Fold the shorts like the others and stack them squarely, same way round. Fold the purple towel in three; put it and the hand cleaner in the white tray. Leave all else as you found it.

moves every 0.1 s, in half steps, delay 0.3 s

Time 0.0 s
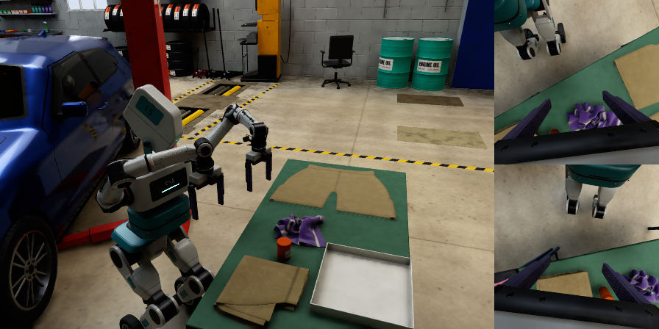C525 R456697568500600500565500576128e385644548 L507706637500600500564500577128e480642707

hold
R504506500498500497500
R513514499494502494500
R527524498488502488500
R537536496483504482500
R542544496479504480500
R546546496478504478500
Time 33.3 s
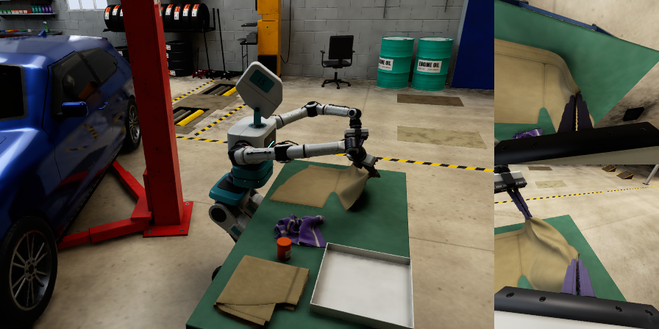C525 R644703661555570546564500423004e537672651 L652727749502584447600500503005e597678837

R440468524501480502500 L470482513496514500500
R440472524501480502500 L468484512496514500500
R438474525501480502500 L468486512497516502500
R435478524500482500500 L466488513497516502500
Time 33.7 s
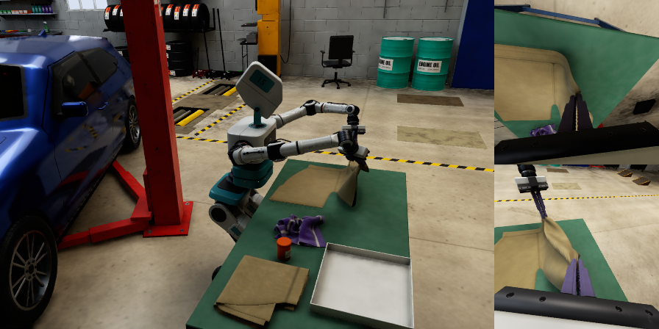C525 R631695666548570553574499433004e529668645 L646722751496583444600500492005e595677840

R434482525498482501500 L466490513496514500500
R434484525499480503500e464490486 L466490513496514500500
R434488525501480502500 L466492513497514502500
R434494525500480500500 L464496514497514502500
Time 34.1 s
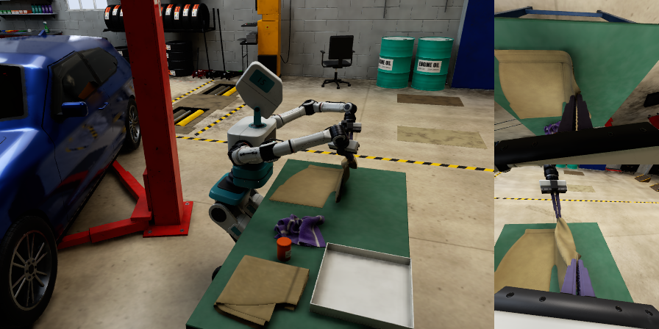C525 R617689671540570559583499444004e520666640 L638719754489581443598500481005e594678845

R432494526497480499500 L463498513497516499500e487500522
R432498526495480499500 L466498513497516495500
R432504526492480495500 L464500514500514493500
R432508526494482494500 L464502514499514491500
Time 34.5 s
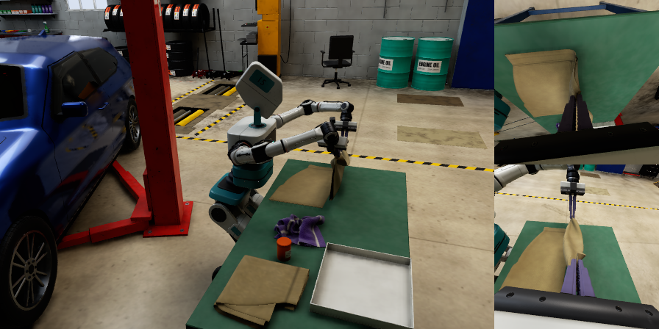C525 R602687676532571563590499457004e511665635 L630718757483579442596500471005e592679850

R433510524494482494500e454508485 L466504513499514491500
R435514524491480493500e458508488 L466508513499514491500
R435518524491480493500e461512488 L466508513499514491500
R437522523494482494500e458516488 L466510513498516489500
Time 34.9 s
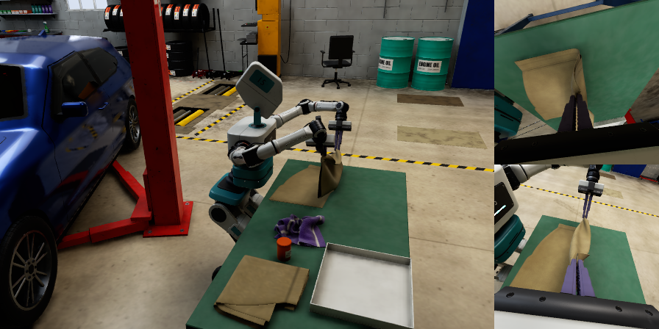C525 R589688681526573564594494468004e501667631 L623718760482580443592494462005e589680855

R437526523494482494500 L468512512498516489500
R439530522493480492500 L469514511499514491500
R441532521493480492500 L470516513498514492500
R444534519496482493500 L470518513498514492500
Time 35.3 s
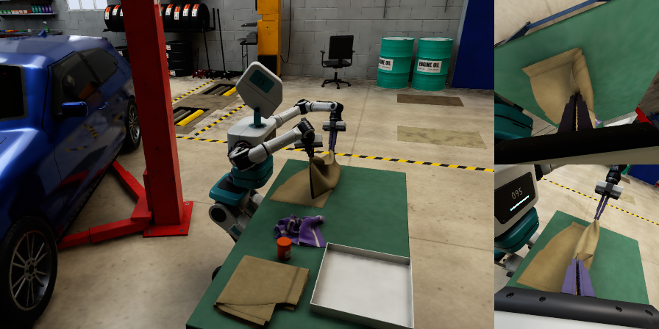C525 R572693687522575563598486483004e491670628 L615720763482581444586486451005e585681860

R447538520496482493500 L472520512498514492500
R448542519495482491500 L473520509497514490500
R452542517495482491500 L474520511497514490500
R459536513496484493500 L478518511498512492500
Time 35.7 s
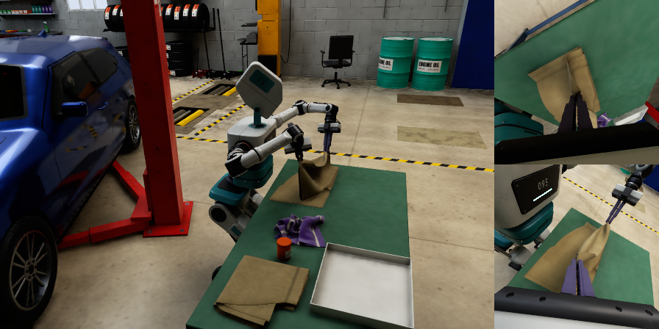C525 R559700692518576562598479498004e482675625 L608724765481581445579479443005e582684864

R468532509497488495500 L485516506497508495500
R479524508498492497500 L490512503498506497500
R487514505499494498500 L493508504
R494506501 L497504502501502497500
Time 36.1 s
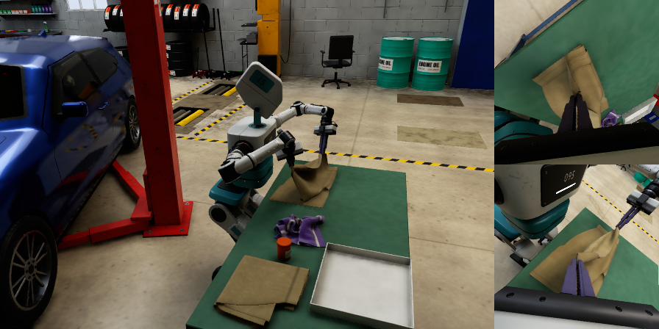C525 R549709695516577562596472510004e475682624 L603728767482581445572473436005e579687868

hold
hold
hold
hold
